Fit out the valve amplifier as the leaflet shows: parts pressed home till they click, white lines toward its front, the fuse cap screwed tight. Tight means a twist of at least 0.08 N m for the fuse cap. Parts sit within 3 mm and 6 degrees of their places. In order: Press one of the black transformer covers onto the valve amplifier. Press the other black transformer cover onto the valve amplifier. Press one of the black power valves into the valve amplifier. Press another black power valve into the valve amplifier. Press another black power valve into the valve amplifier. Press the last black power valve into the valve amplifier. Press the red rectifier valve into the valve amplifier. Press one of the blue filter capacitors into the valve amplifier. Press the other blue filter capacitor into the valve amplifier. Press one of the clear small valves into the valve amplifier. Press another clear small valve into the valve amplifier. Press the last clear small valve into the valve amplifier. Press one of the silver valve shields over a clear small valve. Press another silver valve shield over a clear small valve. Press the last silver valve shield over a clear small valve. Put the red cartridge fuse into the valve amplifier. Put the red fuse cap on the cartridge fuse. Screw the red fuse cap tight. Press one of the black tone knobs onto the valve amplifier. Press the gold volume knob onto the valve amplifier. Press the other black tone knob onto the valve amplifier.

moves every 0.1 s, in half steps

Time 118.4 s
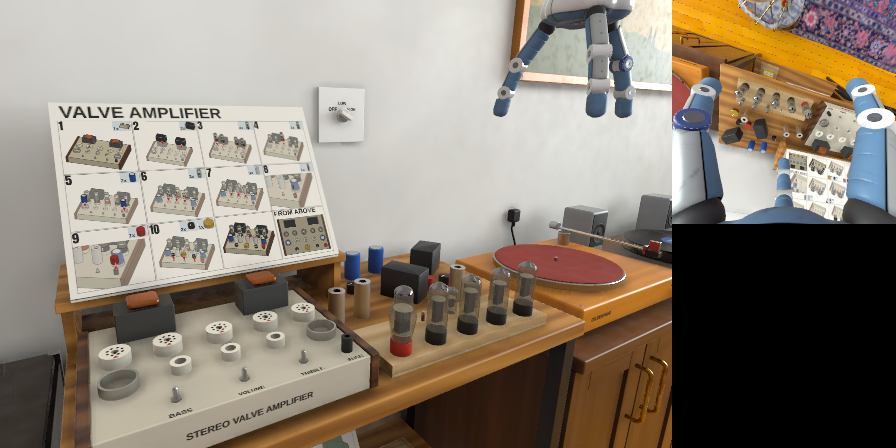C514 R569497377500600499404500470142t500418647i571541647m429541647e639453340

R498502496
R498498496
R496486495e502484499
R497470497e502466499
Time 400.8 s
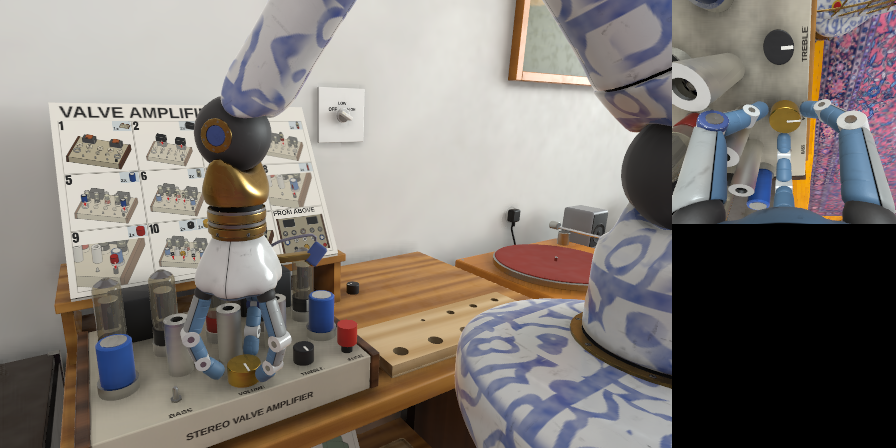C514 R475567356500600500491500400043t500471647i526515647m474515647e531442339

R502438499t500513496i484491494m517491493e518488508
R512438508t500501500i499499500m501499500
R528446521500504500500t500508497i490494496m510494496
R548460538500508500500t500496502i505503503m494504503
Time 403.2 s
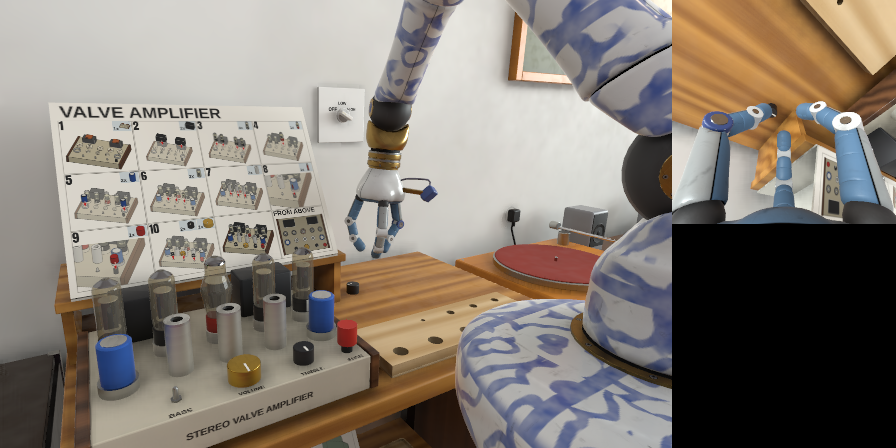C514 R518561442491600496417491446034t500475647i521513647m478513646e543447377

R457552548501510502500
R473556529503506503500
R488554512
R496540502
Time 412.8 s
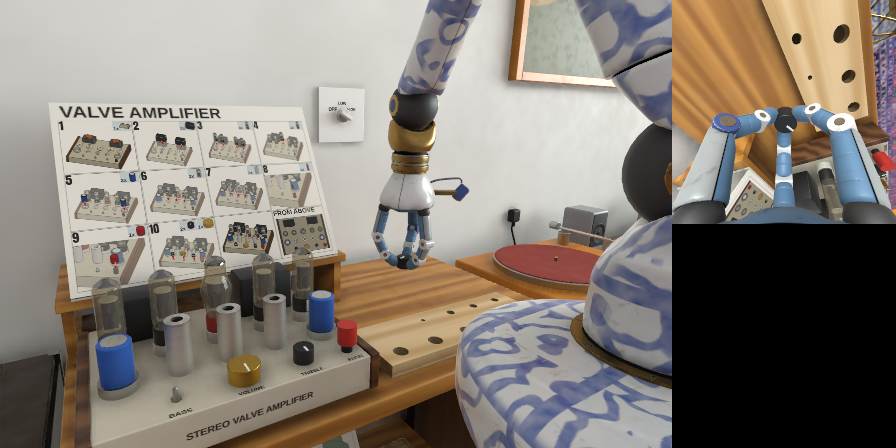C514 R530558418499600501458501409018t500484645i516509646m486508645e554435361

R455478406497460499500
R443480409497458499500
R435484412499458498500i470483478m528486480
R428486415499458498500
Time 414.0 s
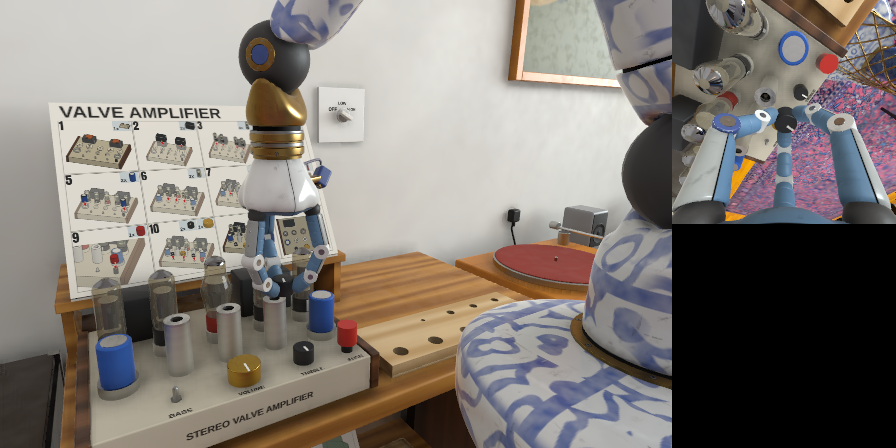C514 R485548368501600500548500412018t500484645i516509646m486509645e546434343

R418492428501464502500e434534497
R419500430501470502500e430540494
R423512434499478503500e428546498
R440530449499486503500
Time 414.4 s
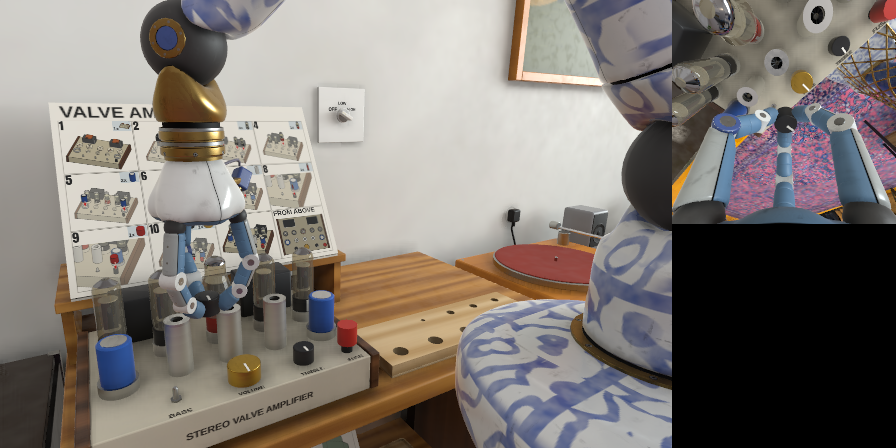C514 R464548351501600500570500428018t500484645i516509646m486509645e535440339

R461546464501492502500
R482556482
R495558493i469484478
R501546497498500501500
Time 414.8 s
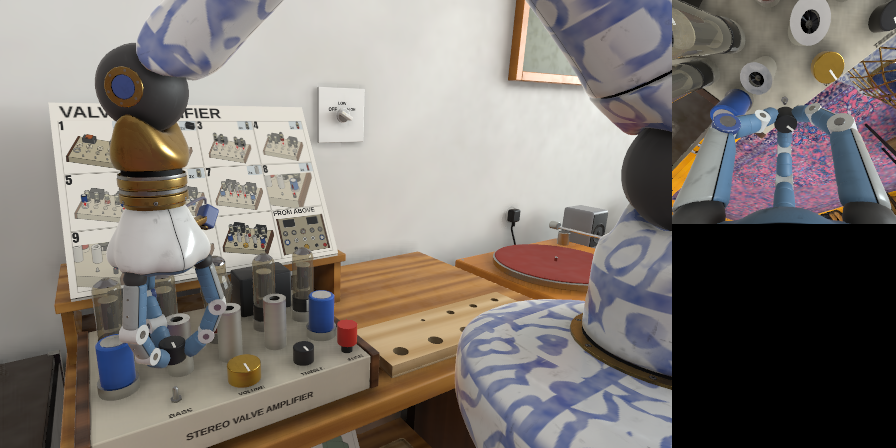C514 R459559346500600501572500431018t500484645i516509646m486509645e526447338

R504530498
R502518499
R502510499
R501506497
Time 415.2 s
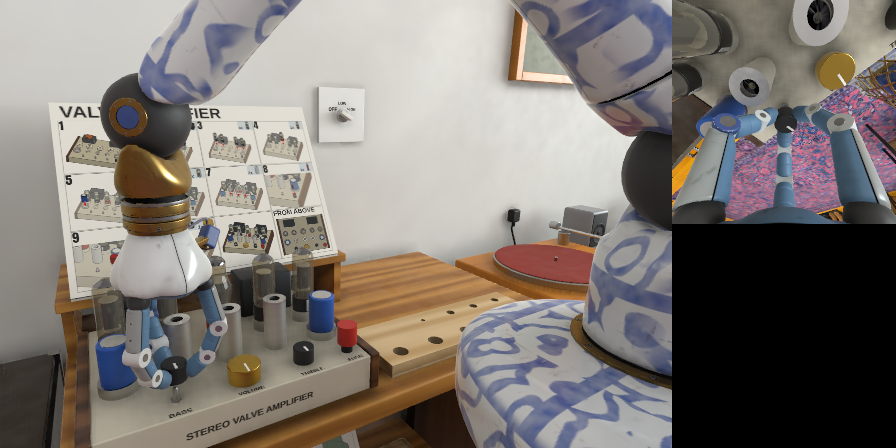C514 R459564346500600500572500431018t500484645i516510646m486509645e524449339

R503504497
hold
R502502499
hold
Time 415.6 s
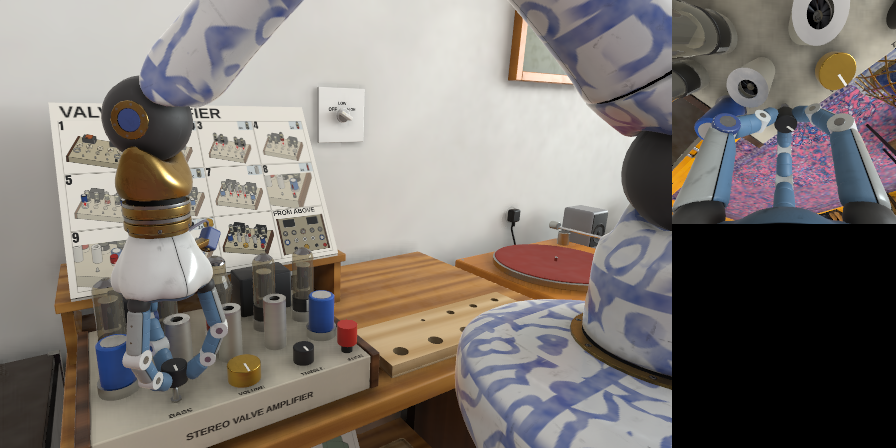C514 R459564346500600500572500431018t500484645i516510646m486509645e524449339

hold
hold
R501502497500510500500
R501504497500518500500
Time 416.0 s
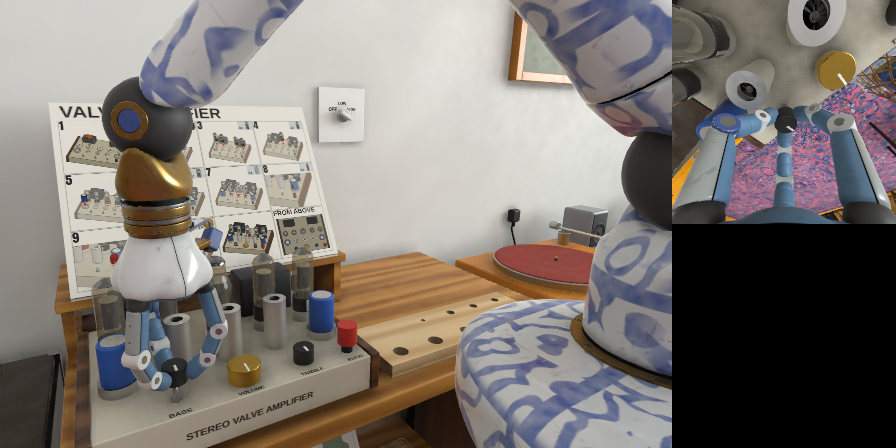C514 R459564347500600500569500427018t500484645i516510646m486509645e524449339

R501508497501514502500
R500510496
R503508497
R501508497
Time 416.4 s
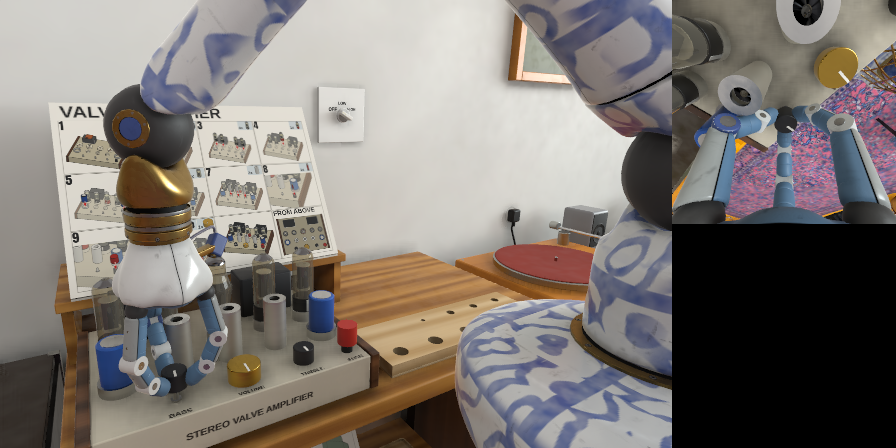C514 R459566347500600500566500424018t500484645i516510646m486509645e523449338

R501508497
R501512497t501520489i469484477m528487481
R501516497
R501518497
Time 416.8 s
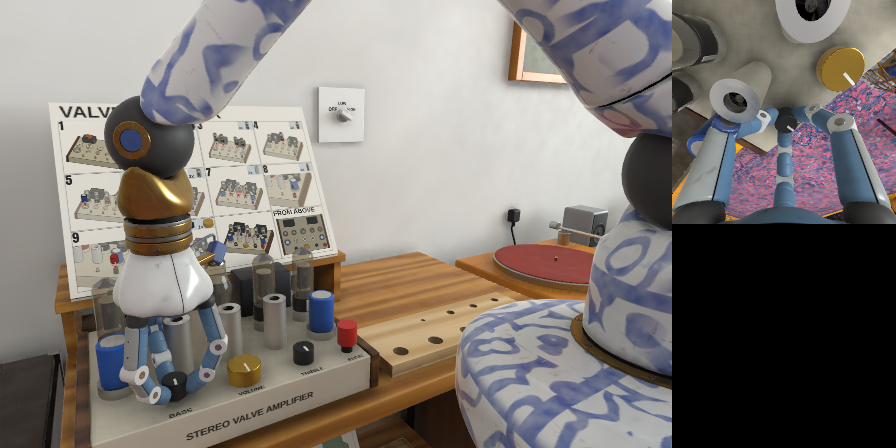C514 R458569346500600500566500425018t500485645i516510646m486509645e522450338

R501518497
R502520499
R502520499
R501522497
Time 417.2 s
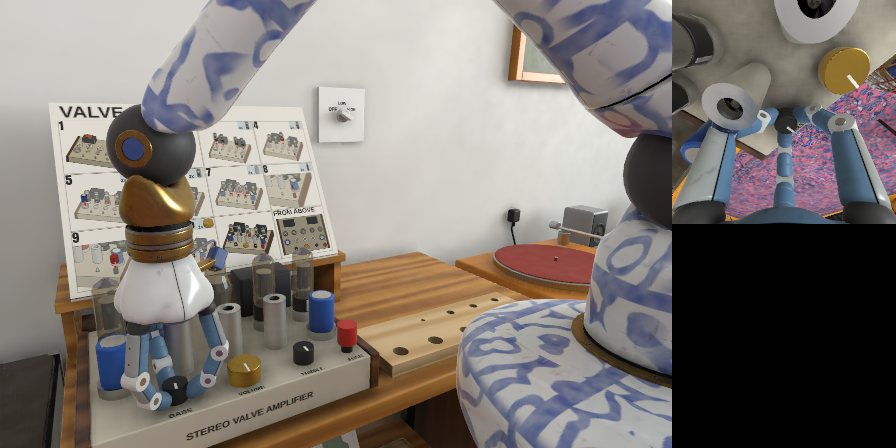C514 R458570346499600500566501425018t500485645i516510645m486509645e521451339

Rt500521487i471483480m527484480
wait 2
R504506498
R502494499
R502494499
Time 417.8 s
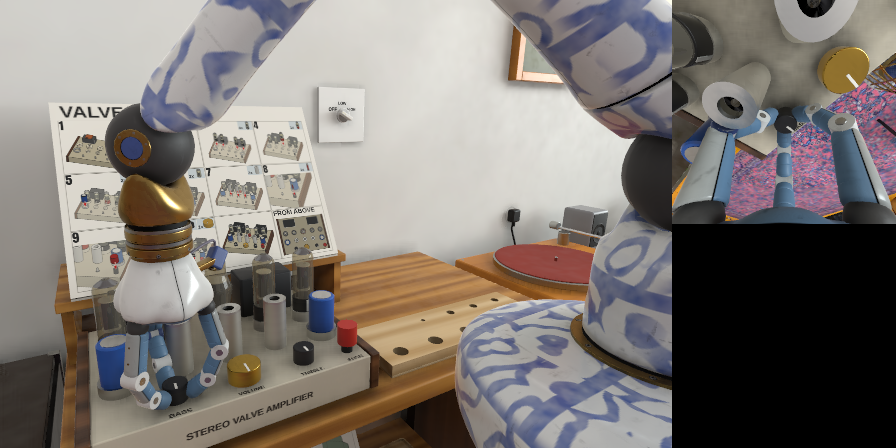C514 R458570346500600500566500425018t500485645i516509645m486508644e522451339

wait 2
R502498499t500511495i484491492m515491492
R502500499t500500499i499500500m501500500
Rt500499500i501500500m499500500
Rt500499500i501501500m499500500
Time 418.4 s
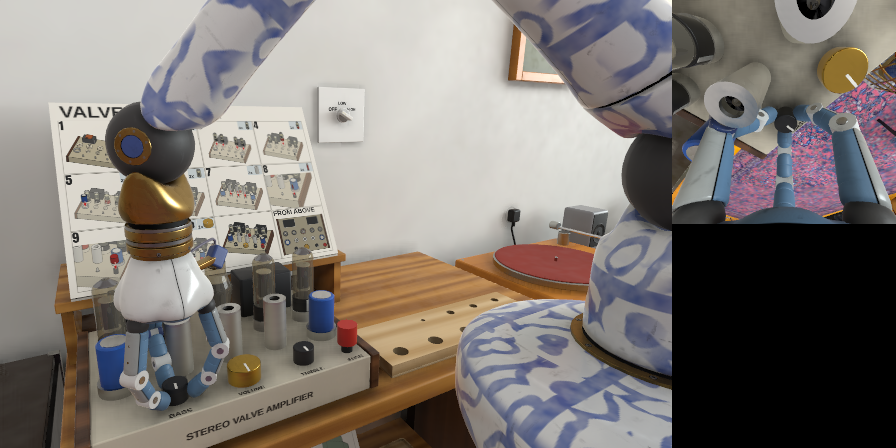C514 R458569347500600500566500425023t500482645i518511646m484510646e522451339

Rt500499499i501501499m499500499
hold
R503500497
R503488497
R501472497
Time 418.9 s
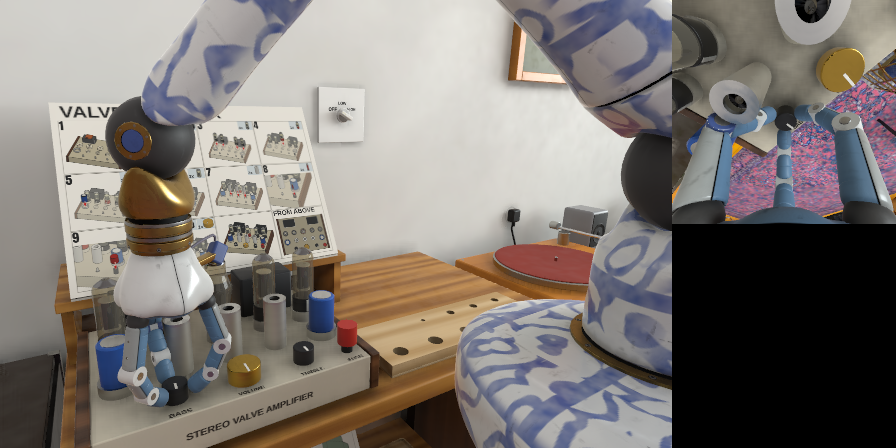C514 R459567347499600500566500425025t500481644i519511645m483510645e522450339

R501448497i500499500m501499499e506494508
R503428497t500495501i503501501m497502500
R511422500501502497500t500488502i509505501m490506501
R521424509501504497500t500483502i514508501m485509502
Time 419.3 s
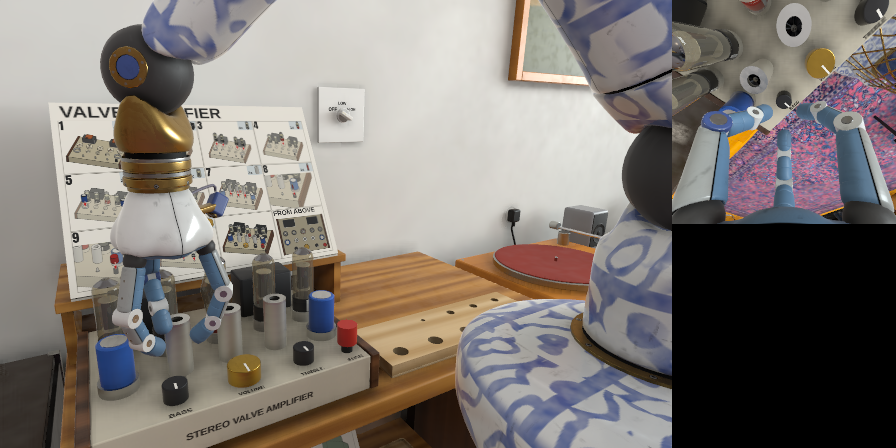C514 R460552347500600500565500424037t500474646i524514646m478513645e529444338

R540436523500510500500t500480502i517510501m482510502
R564450534500518500500t500480501i517510501m482510501
R582466546499526498500t500481500i517510500m482510500
R589478552499532498500t500482500i517510500m483510500
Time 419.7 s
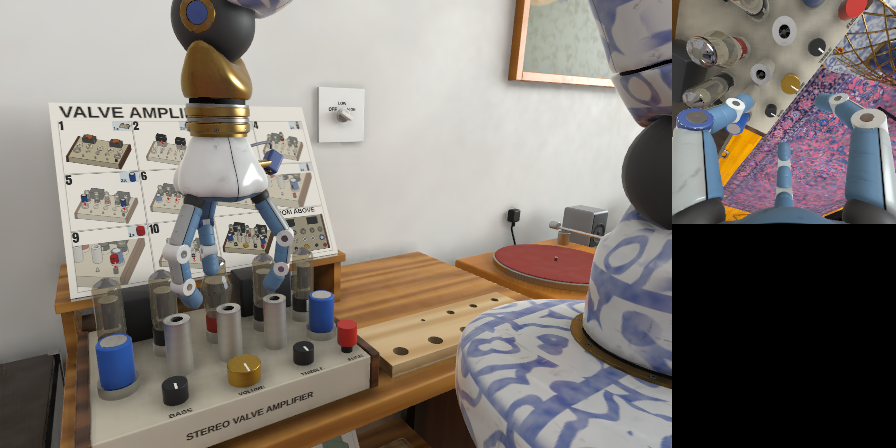C514 R474542356499600500552500415084t500449647i544525647m457525647e543435340

R591486553501536497500t500485500i513508500m486508500
R594490554501536497500
R596490553501536497500
R596490553501536497500
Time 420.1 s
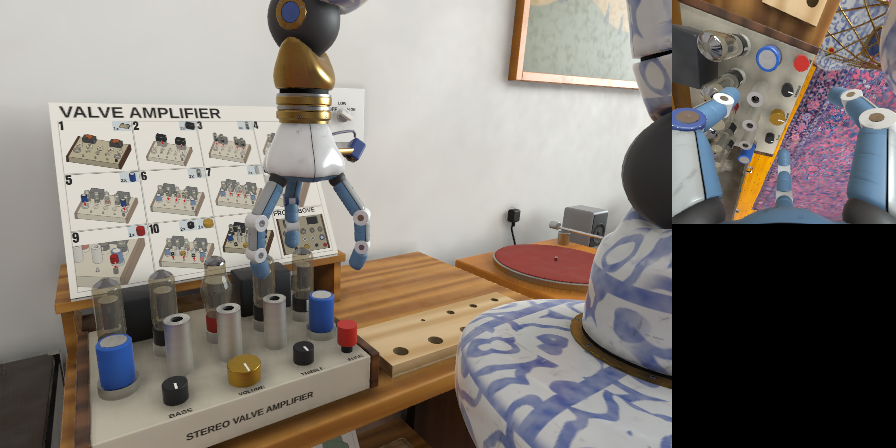C514 R494539369499600500527500404109t500438647i554531647m446531647e559429341

R594490554501536497500
R594490554499536498500
R594490554500536500500
R594490554502536499500
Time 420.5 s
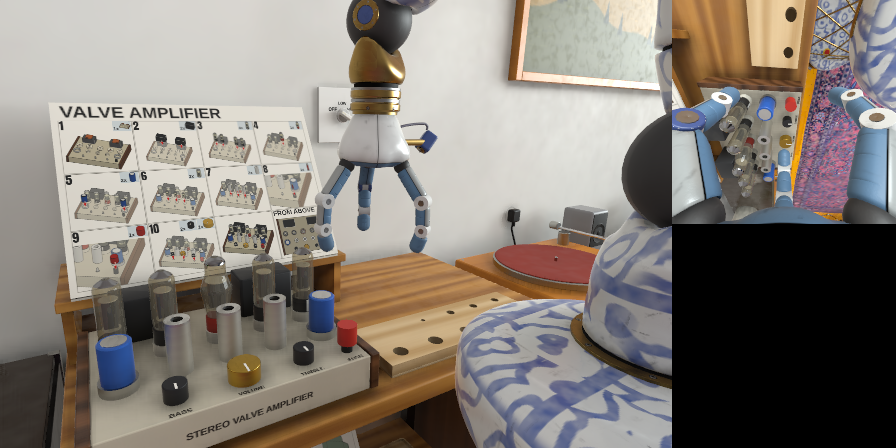C514 R514536381499600500500500400109t500437647i554531647m446531647e573427341

R591490553501532497500
R585490549501526497500
R573492541501518497500
R561494531501510497500
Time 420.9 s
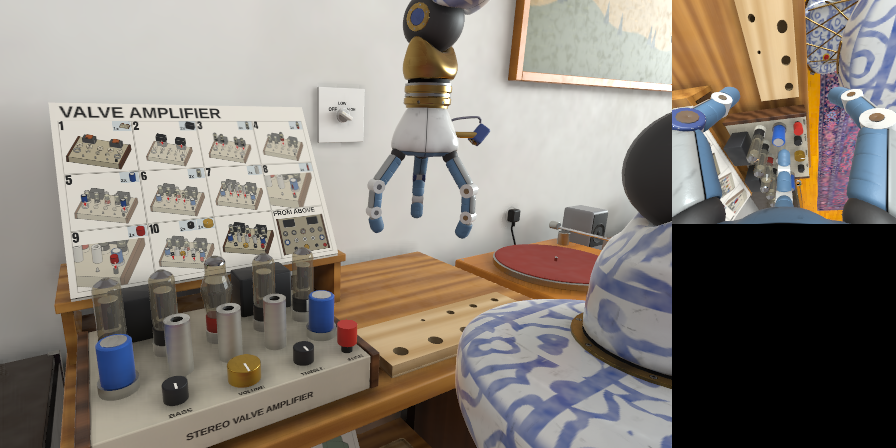C514 R530534391499600500484499401109t500437647i554531647m446531647e582426339

R541496522
R528498515501502497500
R515500505
hold
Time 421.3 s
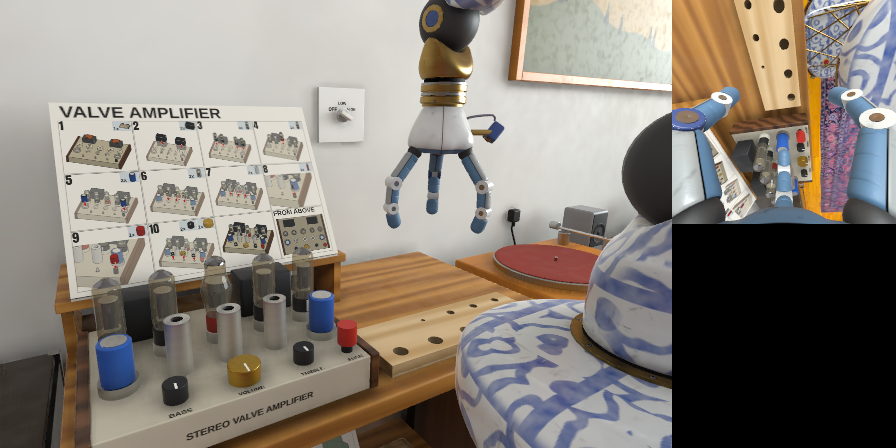C514 R536534395500600500482500402109t500437647i554531647m446531647e584426338

hold
hold
hold
hold
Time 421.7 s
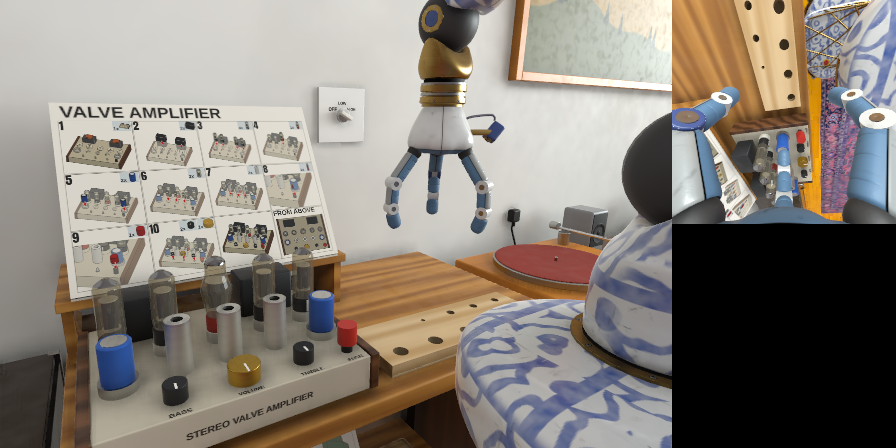C514 R536534395500600500482500402109t500437647i554531647m446531647e584426338

hold
hold
hold
hold
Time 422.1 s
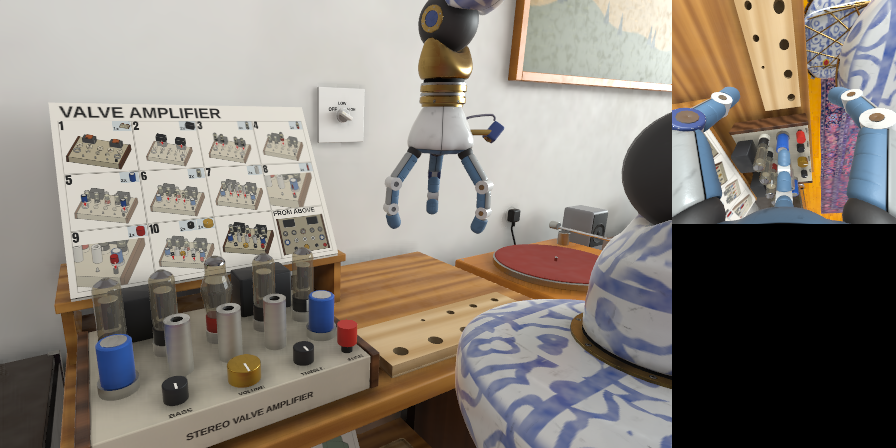C514 R536534395500600500482500402109t500437647i554531647m446531647e584426338

done
